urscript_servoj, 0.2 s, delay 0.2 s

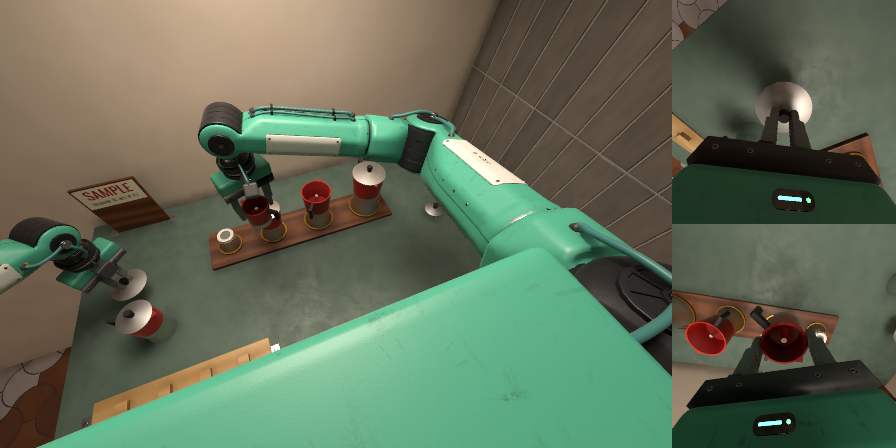R joints 74 15 -77 96 75 -100 -121, 547 16 239, 0 -1 -100, -32 95 -1, 62. L joints 65 62 -85 98 -105 74 87, 556 391 94, 0 -1 -100, 76 -65 1, 16. Torso joints 788. Base. Camera 124 -24 717, 53 -21 -82, -36 -93 0
servoj([1.2847, 0.2691, -1.3464, 1.6803, 1.3075, -1.7479, -2.1064]) # right
rq_move(111) # right
servoj([1.1267, 1.0745, -1.4874, 1.7064, -1.8258, 1.2870, 1.5186]) # left
rq_move(218) # left
set_torso([0.788])
set_base([0.000, 0.000, 0.0000])

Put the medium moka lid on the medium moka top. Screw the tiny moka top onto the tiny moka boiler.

servoj([1.2880, 0.0753, -1.4211, 1.3877, 1.2628, -1.6334, -2.5891]) # right
rq_move(132) # right
servoj([1.1282, 1.0741, -1.4872, 1.7096, -1.8263, 1.2895, 1.5216]) # left
rq_move(239) # left
set_base([0.000, 0.000, 0.0002])
